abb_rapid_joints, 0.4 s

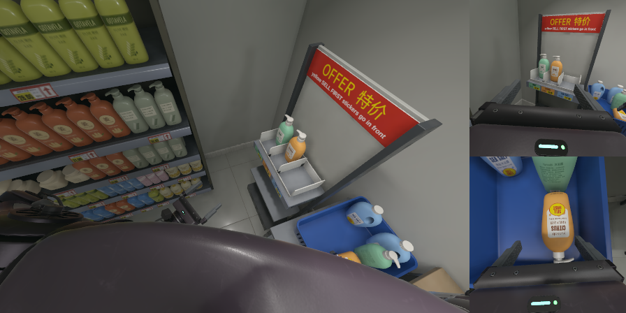R joints 26 62 -121 81 18 -38 -25, 182 -470 141, 30 -32 -90, -85 -53 -9, 110. L joints 16 62 -110 108 72 20 -138, 307 151 434, 81 -59 0, -59 -81 0, 110. Torso joints 923. Base. Camera 121 12 1021, 54 10 -84, 19 -98 0
T_ROB_R: MoveAbsJ [25.7,61.8,-121.3,80.9,18.5,-38.3,-24.7], vmax, fine, tool0;
T_ROB_R: g_MoveTo 109.9;
T_ROB_L: MoveAbsJ [16.4,62.5,-110.5,107.9,72.0,20.0,-137.8], vmax, fine, tool0;
T_ROB_L: g_MoveTo 110.0;
Set_torso [922.7];
Set_base [0.0,0.0,0.0];

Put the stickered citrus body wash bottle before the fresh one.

T_ROB_R: MoveAbsJ [20.5,55.5,-119.6,70.8,17.7,-39.8,-19.2], vmax, fine, tool0;
Set_base [0.2,0.1,0.0];
